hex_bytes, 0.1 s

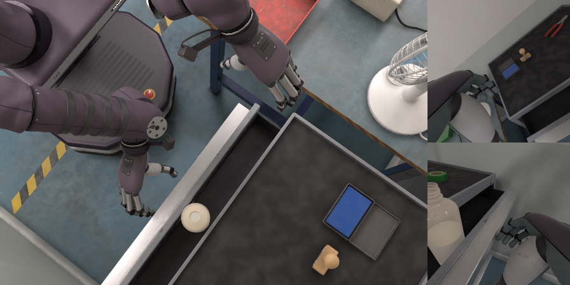R -115 1094 97, 42 87 -26, -53 0 -85, 90, tips 15 -10 140, 21 94 141, 4 95 140, -13 95 136, -28 98 121. L 83 814 276, 0 100 0, -80 0 59, 114, tips 15 24 137, 21 -109 141, 4 -109 141, -13 -110 136, -28 -111 118. Camera 2010, 1 98 20, 100 -1 0

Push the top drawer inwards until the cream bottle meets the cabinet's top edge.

810802808800800800350800800800800800800800800800800800800800800800800800800800800800000800800800800800800800800800800800800800800800
